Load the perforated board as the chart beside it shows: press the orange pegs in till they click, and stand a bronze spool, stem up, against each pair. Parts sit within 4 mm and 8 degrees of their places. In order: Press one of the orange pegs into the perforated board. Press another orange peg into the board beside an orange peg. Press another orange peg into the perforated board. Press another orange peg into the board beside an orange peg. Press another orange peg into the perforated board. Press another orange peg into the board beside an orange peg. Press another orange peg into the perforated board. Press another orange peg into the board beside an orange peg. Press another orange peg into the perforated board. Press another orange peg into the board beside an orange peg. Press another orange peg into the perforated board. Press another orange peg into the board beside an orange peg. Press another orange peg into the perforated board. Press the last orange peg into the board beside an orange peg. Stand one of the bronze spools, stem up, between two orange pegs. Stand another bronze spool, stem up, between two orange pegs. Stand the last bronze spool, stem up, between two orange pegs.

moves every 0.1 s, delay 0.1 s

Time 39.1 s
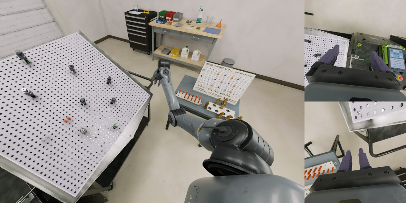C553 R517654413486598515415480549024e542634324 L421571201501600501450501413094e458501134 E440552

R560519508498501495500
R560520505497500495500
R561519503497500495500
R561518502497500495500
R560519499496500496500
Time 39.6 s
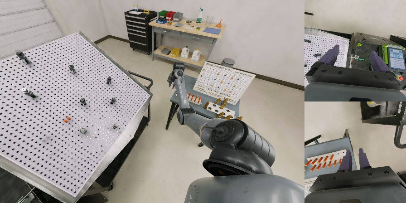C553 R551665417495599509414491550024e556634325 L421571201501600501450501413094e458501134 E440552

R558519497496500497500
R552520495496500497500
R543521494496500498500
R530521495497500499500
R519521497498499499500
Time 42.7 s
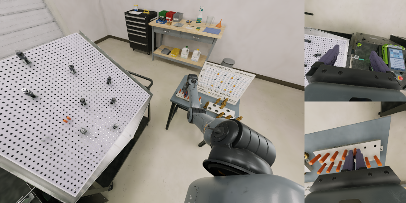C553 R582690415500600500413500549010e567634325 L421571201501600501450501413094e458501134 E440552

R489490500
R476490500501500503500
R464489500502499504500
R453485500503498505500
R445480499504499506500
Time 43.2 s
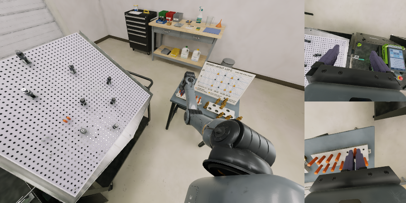C553 R566683414494600503412493548010e560636323 L421571201501600501450501413094e458501134 E440552

R441475498504499506500
R441473497504499506500
R443470497505500506500
R444469495505500506500
R445468493504500506500e472500493
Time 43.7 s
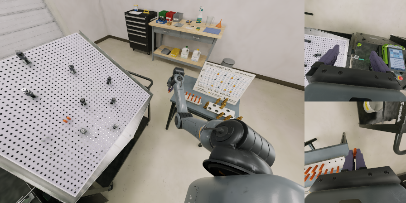C553 R534667412483598512414479546010e546638319 L421571201501600501450501413094e458501134 E440552

R445466492504500506500
R446465490504501506500
R447466488504501506500
R447467487504501506500
R447467485503501506500
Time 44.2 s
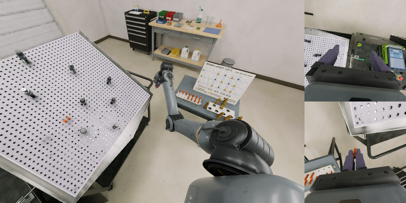C553 R504648406473594520417467545010e532637315 L421571201501600501450501413094e458501134 E440552

R447467483503501506500
R447469481503501506500
R446472479502501505500
R446473478501501505500
R446475476501500505500
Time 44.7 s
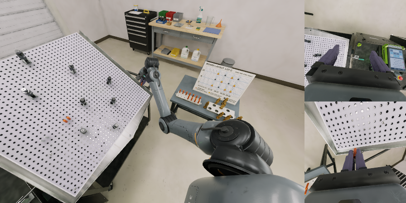C553 R475631395464590525422457546010e522634313 L421571201501600501450501413094e458501134 E440552

R446477475501500504500
R446480473500500503500
R445481472500499503500
R445482471500498503500
R446484471500498503500
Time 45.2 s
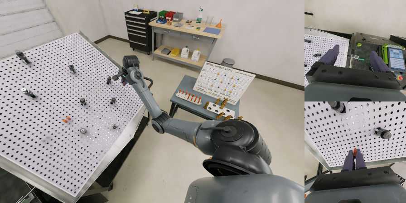C553 R444620379459588525424452544010e512628311 L421571201501600501450501413094e458501134 E440552

R448487473500498502500
R451490476501498502500
R458496483501498502500
R466504489501498502500
R475512496
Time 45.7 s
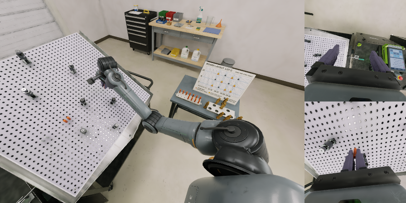C553 R420617368455586525424449541010e501621308 L421571201501600501450501413094e458501134 E440552

R483517500
R490515503
R494510503
R497505502
hold
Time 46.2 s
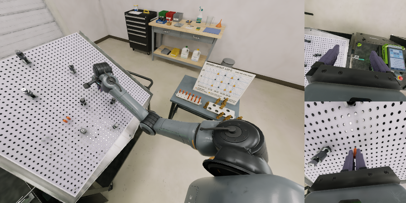C553 R414623369455586525425449541010e500620306 L421571201501600501450501413094e458501134 E440552

hold
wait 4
R498505501
R495509502
R494510503
R495508503
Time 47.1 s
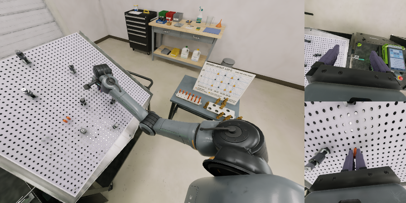C553 R412626370455586525425449541010e499620305 L421571201501600501450501413094e458501134 E440552

R495509503
R495510503
R497506502
R500501500
R500500500
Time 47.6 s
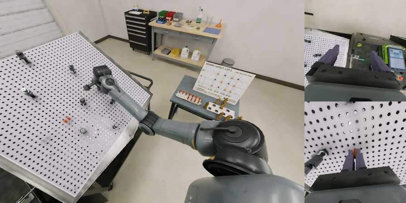C553 R411628370455586525425449541010e499620305 L421571201501600501450501413094e458501134 E440552

R500500500
hold
hold
R500500500500499500514
hold
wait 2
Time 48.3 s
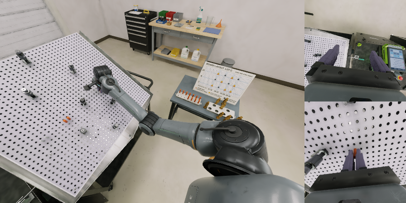C553 R411628370455586524424449540017e499620305 L421571201501600501450501413094e458501134 E440552

hold
hold
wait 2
R503494498
R507487497
R511483496
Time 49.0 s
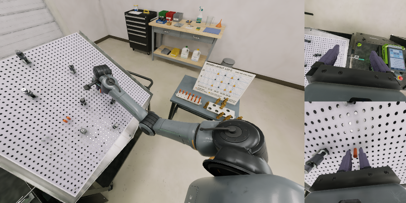C553 R413625369455586524424448540024e499620305 L421571201501600501450501413094e458501134 E440552

R514482497499500500500
R522487504498500499500
R530494513497499499500
R539504522497499498500
R546511528497500497500
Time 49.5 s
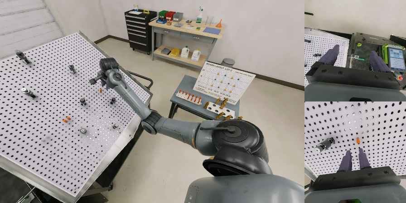C553 R430621376456588520423452542024e503622308 L421571201501600501450501413094e458501134 E440552

R551517530497500496500
R552520531497501495500
R553522530498501495500
R553523529498501495500
R554524527498502495500
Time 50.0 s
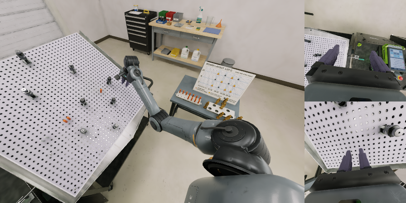C553 R459633393464592517420461545024e514627314 L421571201501600501450501413094e458501134 E440552

R555523526498502494500
R556523524498502494500
R556522523498502495500
R557522521498502494500
R558521519499502494500
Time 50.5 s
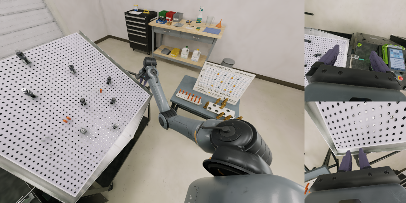C553 R490645406475596515418471549024e527631319 L421571201501600501450501413094e458501134 E440552

R559520517499502494500
R560519516498502494500
R561518514498501494500
R562517513499501494500
R562517510499501494500
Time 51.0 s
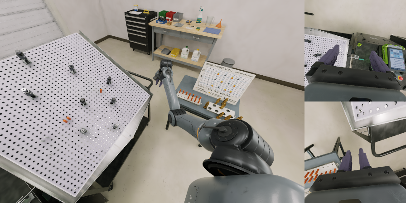C553 R524655414485598512417481552024e541634323 L421571201501600501450501413094e458501134 E440552

R562516508498501494500
R563515506498501495500
R563515504498501495500
R563515501497500494500
R562516499497499495500
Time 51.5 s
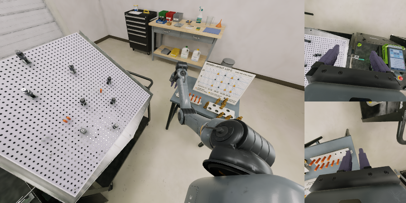C553 R555663416494600508416491553024e556634325 L421571201501600501450501413094e458501134 E440552

R561518496497499496500
R558520493497499496500
R550522491497498497500
R541523489497498498500
R529523490497498499500
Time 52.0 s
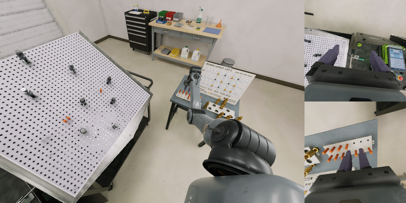C553 R584674413500600502414498551024e568635324 L421571201501600501450501413094e458501134 E440552

R518522492
R508517496499499500500
R502512498
R500506500
hold
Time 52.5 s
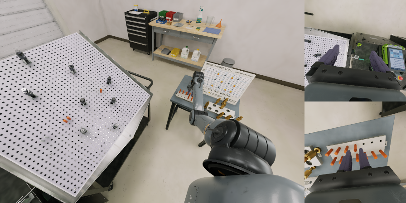C553 R589683410500600500413500549024e570636322 L421571201501600501450501413094e458501134 E440552

hold
hold
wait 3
R499508500
R499516500
R500520500
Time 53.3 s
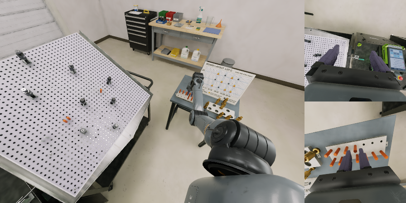C553 R589686410500600500413500549024e570636322 L421571201501600501450501413094e458501134 E440552

R500518500500500500476
R500512500
R500506500
R500503500
hold
